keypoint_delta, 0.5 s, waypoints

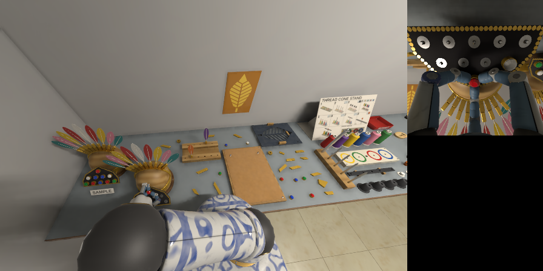R -263 666 239, -9 61 78, -89 -40 21, 16, tips 0 -17 131, 14 7 131, -14 7 131. Base. Camera 1609, 0 74 67, 100 0 0

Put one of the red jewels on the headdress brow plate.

R500500500504502499496498501t500498500i500500501m500501500 B500500500
